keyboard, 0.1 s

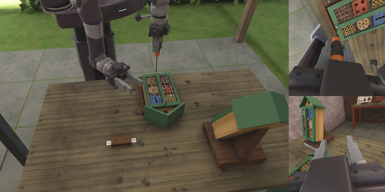R -36 544 586, 72 5 -69, -69 0 -72, 46. L 60 522 818, 0 100 0, -42 0 -91, 27. Base. Camera 763, 0 71 70, 100 0 0

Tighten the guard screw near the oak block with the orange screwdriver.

L> q12 x10
